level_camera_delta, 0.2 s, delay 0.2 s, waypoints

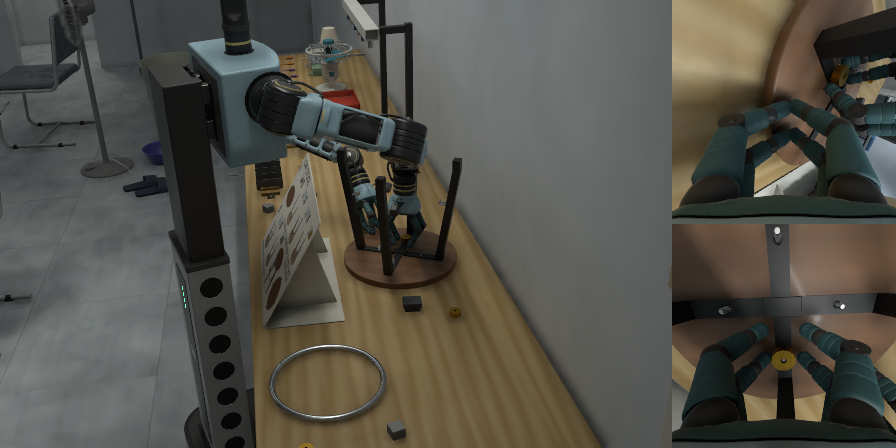R 129 984 1809, -3 100 -9, -93 0 38, 31, tips 19 -23 131, 19 24 131, -19 23 131, -19 -22 131. L 60 998 1896, 28 74 -61, 31 -67 -67, 0, tips 18 12 131, 19 0 125, -19 0 126, -19 13 131. Base. Camera 1025, -2 46 89, 100 5 0

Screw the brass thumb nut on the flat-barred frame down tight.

R500472492510497496498t500501500i500499500m500500500r500500500 L500496500501499502502t500499500i500491504m500492504r500498499 B500500500
